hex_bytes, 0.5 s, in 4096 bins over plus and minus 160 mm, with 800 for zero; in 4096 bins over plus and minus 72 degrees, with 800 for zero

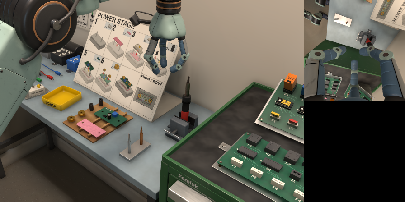R 47 378 768, 0 100 -1, 79 1 62, 32, tips 0 -29 145, 18 11 144, -18 11 144. Base. Camera 641, 2 54 84, 100 -3 0

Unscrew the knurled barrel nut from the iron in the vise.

7FF7FA801800800800B0A8008018088057F68027FB7F6801BBF800804
